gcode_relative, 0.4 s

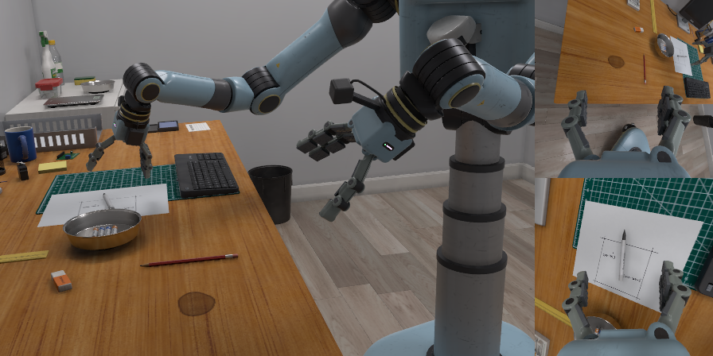R 500 -657 83, 4 -46 -89, -87 42 -25, 104. L 693 -20 202, 20 -72 -66, -66 -60 45, 104. Camera 1383 396 463, -77 -56 -30, -57 82 -5

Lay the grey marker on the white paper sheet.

T1 G91 G1 X-11.6 Y32.9 Z35.4 A-10.3 B-1.9 C-2.8 S104.0
